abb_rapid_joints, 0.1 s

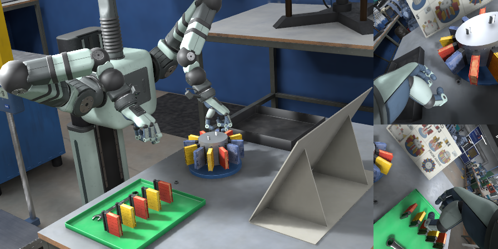R joints 160 60 48 132 71 -3 -22, 429 -273 181, 2 1 -100, 100 -3 2, 13, tips 14 21 90, 14 58 91, 5 36 62, -8 34 55. L joints 142 17 49 143 54 12 52, 388 104 64, -3 -27 -96, -92 -38 13, 13, tips 14 -22 90, 14 -57 91, 5 -37 62, -9 -34 56. Torso joints 597. Base. Camera 1416 -1276 784, -60 71 -37, 79 61 -9
T_ROB_R: MoveAbsJ [160.3,60.3,48.4,131.5,71.1,-2.9,-22.3], vmax, fine, tool0;
T_ROB_R: g_MoveTo 13.5;
T_ROB_R: Set_thumb [13.9,21.1,90.3];
T_ROB_R: Set_index [14.1,58.0,91.4];
T_ROB_R: Set_middle [4.9,36.4,62.1];
T_ROB_R: Set_ring [-8.1,33.9,55.3];
T_ROB_L: MoveAbsJ [142.3,17.5,49.4,142.6,53.7,12.5,51.5], vmax, fine, tool0;
T_ROB_L: g_MoveTo 12.6;
T_ROB_L: Set_thumb [14.2,-21.7,90.3];
T_ROB_L: Set_index [14.3,-57.3,91.4];
T_ROB_L: Set_middle [5.1,-36.6,62.1];
T_ROB_L: Set_ring [-8.7,-34.1,55.6];
Set_torso [596.9];
Set_base [0.0,0.0,0.0];

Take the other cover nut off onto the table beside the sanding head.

T_ROB_R: MoveAbsJ [160.5,60.4,48.5,131.7,71.2,-3.0,-22.2], vmax, fine, tool0;
T_ROB_R: g_MoveTo 13.6;
T_ROB_R: Set_thumb [13.9,21.1,90.4];
T_ROB_R: Set_index [13.9,58.5,91.9];
T_ROB_R: Set_middle [4.8,36.6,61.9];
T_ROB_L: MoveAbsJ [137.4,13.0,47.9,142.7,53.7,21.9,57.0], vmax, fine, tool0;
T_ROB_L: g_MoveTo 13.2;
T_ROB_L: Set_thumb [14.3,-21.5,90.1];
T_ROB_L: Set_index [14.7,-56.5,91.5];
T_ROB_L: Set_middle [4.8,-36.7,61.7];
T_ROB_L: Set_ring [-8.7,-34.1,55.7];
Set_base [0.1,0.0,0.0];
